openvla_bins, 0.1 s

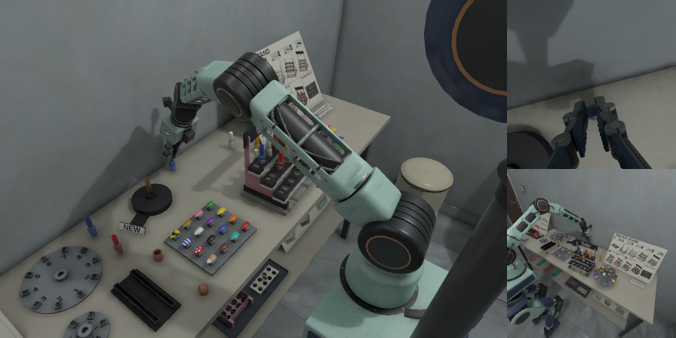R -267 -48 1177, -34 51 79, 61 -52 60, 13. Base. Camera 796, 0 -76 -65

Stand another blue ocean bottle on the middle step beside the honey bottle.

128 123 124 128 128 128 15 128 128 128
